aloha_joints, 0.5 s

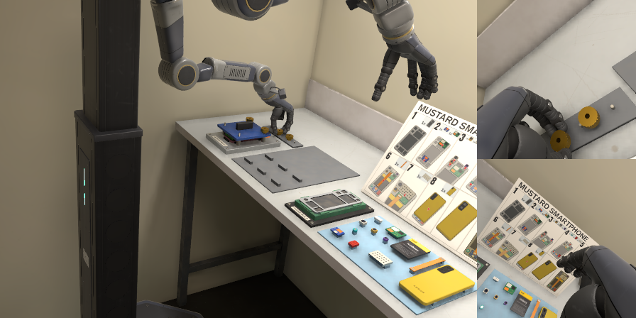R joints -6 102 87 118 -67 -100 -110, 355 -416 381, 0 0 -100, 100 0 0, 96, tips 15 -12 123, 21 106 124, 4 106 125, -13 107 122, -28 104 102. L joints -3 18 10 62 0 -43 -5, 570 224 19, 0 0 -100, -100 -4 0, 19, tips 15 -28 124, 24 -62 125, 6 -63 125, -10 -40 64, -21 -40 58. Torso joints 752. Base. Camera -490 -1119 679, 51 75 -42, 85 -51 10
[-0.051, 0.320, 0.167, 1.089, -0.005, -0.757, -0.079, 0.20, 0.015, -0.028, 0.124, 0.024, -0.062, 0.125, 0.006, -0.063, 0.125, -0.010, -0.040, 0.064, -0.021, -0.040, 0.058, -0.101, 1.783, 1.523, 2.061, -1.178, -1.752, -1.920, 1.00, 0.015, -0.012, 0.123, 0.021, 0.106, 0.124, 0.004, 0.106, 0.125, -0.013, 0.107, 0.122, -0.028, 0.104, 0.102, 0.752, 0.000, 0.000, 0.000]

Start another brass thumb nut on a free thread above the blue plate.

[-0.051, 0.284, 0.167, 1.221, 0.003, -0.854, -0.083, 0.04, 0.017, -0.040, 0.121, 0.022, -0.055, 0.123, 0.006, -0.056, 0.123, -0.009, -0.040, 0.059, -0.021, -0.041, 0.054, -0.100, 1.784, 1.522, 2.062, -1.179, -1.754, -1.922, 1.00, 0.015, -0.012, 0.123, 0.021, 0.106, 0.124, 0.004, 0.106, 0.125, -0.013, 0.107, 0.122, -0.028, 0.104, 0.102, 0.752, 0.000, 0.000, 0.000]
